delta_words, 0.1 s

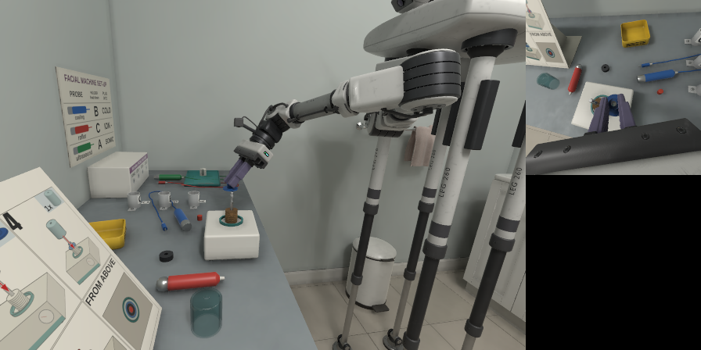R -74 201 659, -56 75 -36, -54 0 84, 17. Base. Camera 367, 1 26 96, 100 -5 0

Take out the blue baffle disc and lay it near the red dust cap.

R left 9 down 32 away 39 tipaway 0 close 17 B500500500
